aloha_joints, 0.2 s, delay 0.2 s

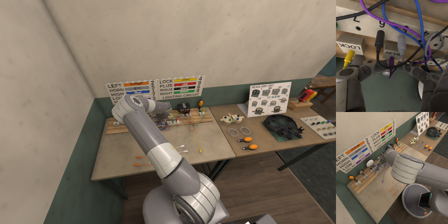R joints -24 65 -48 100 -58 -42 13, 743 -135 56, 53 -6 -85, 8 100 -1, 18, tips 0 -21 157, 30 128 154, 0 20 160, -30 124 157. Torso joints 867. Base. Camera 15 122 888, 64 -29 -71, -41 -91 0
[-0.414, 1.137, -0.845, 1.753, -1.007, -0.724, 0.218, 0.12, 0.000, -0.021, 0.157, 0.030, 0.128, 0.154, 0.000, 0.020, 0.160, -0.030, 0.124, 0.157, 0.867, 0.000, 0.000, 0.000]

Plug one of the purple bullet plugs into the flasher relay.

[-0.437, 1.046, -0.898, 1.819, -1.147, -0.765, 0.329, 0.12, 0.000, -0.021, 0.157, 0.030, 0.126, 0.156, 0.000, 0.019, 0.160, -0.030, 0.125, 0.157, 0.868, 0.000, 0.000, 0.000]
